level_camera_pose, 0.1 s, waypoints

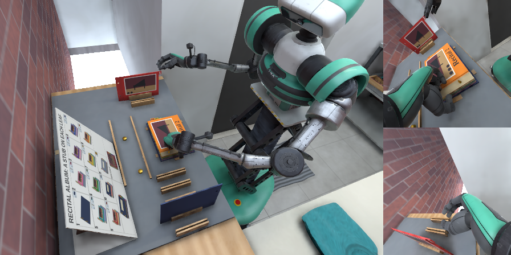R -87 720 1060, -84 42 -34, -38 1 93, 12, tips 14 33 124, 23 61 125, 6 60 125, -10 41 65, -22 39 59. L 27 827 606, 3 100 2, 38 0 -92, 17, tips 17 -24 107, 17 -69 108, 6 -44 70, -10 -40 61, -22 -40 55. Base. Camera 868, 8 74 67, 99 -11 0
R478680515416542466462501593012t500500500i500500500m500500500r500500500l500500500 L507707401503600502538500408017t500500500i500500500m500500500r500500500l500500500 B500500500

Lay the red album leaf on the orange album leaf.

Rt500501500i500499500m500501500l500500499 L507697401503600502538500408017t500501500i500499500m500500503r500500504l500501504
